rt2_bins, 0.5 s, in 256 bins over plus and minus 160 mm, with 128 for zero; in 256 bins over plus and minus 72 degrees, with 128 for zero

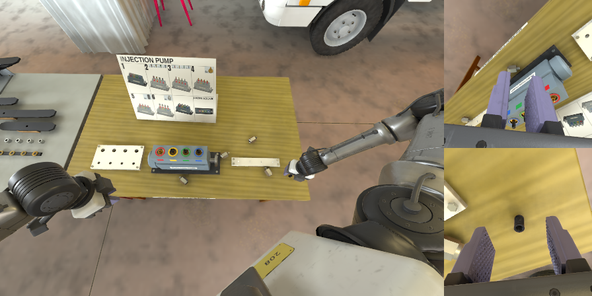R 159 -407 46, 1 0 -100, -82 -57 -1, 59. L 424 204 319, 0 0 -100, 100 -2 0, 20. Base. Camera 207 -33 791, 31 -21 -93, -57 -82 0

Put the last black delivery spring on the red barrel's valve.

0 127 129 111 128 129 128 204 128 128 128 128 128 128 201 128 128 128
